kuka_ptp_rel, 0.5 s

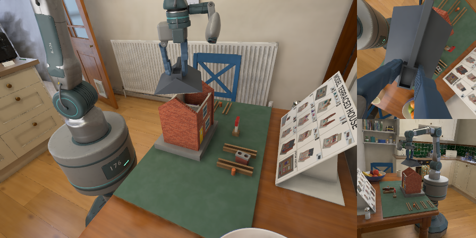R joints -27 4 100 0 76 85, 424 198 1116, 0 0 -100, 85 52 0, 33. Torso joints 87. Base. Camera 774 -278 1341, -52 63 -57, 81 58 -9

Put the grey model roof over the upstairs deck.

PTP_REL {A1 -4.35, A2 1.22, A3 2.37, A4 -0.08, A5 -3.26, A6 23.49}
GRIP(24.0)
